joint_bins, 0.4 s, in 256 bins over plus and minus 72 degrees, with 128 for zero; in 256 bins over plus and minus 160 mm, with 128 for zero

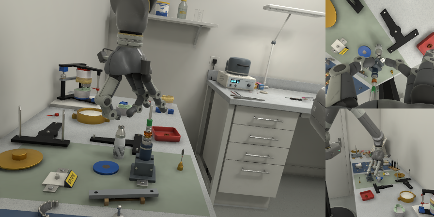R joints 23 35 18 109 -29 45 104, 569 -82 973, -1 -1 -100, -34 -94 2, 24, tips 0 -25 158, 30 122 159, 0 23 160, -30 124 157. Torso joints 852. Camera 293 502 1181, 28 -92 -26, -94 -32 13

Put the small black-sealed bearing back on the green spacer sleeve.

127 130 127 127 128 126 129 41 128 128 128 128 128 128 128 128 128 128 128 128 128
